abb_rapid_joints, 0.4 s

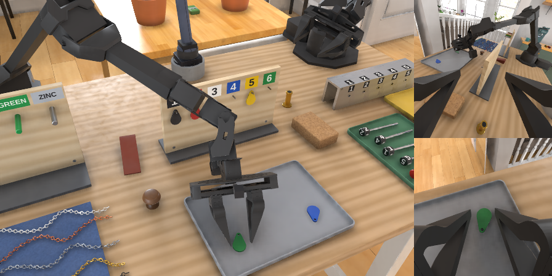R joints 41 47 64 138 -51 78, 593 -142 22, 63 -15 -77, -24 -97 -1, 35. L joints 30 -16 145 110 43 59, 301 181 185, 30 -91 -28, -92 -35 16, 66. Camera 906 -350 558, -70 32 -64, 41 91 1
T_ROB_R: MoveAbsJ [41.4,47.5,63.8,137.7,-51.4,77.6], vmax, fine, tool0;
T_ROB_R: g_MoveTo 35.1;
T_ROB_L: MoveAbsJ [29.8,-15.8,145.1,109.8,43.1,58.7], vmax, fine, tool0;
T_ROB_L: g_MoveTo 66.0;

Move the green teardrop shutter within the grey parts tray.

T_ROB_R: MoveAbsJ [41.4,47.7,64.7,136.9,-50.5,78.5], vmax, fine, tool0;
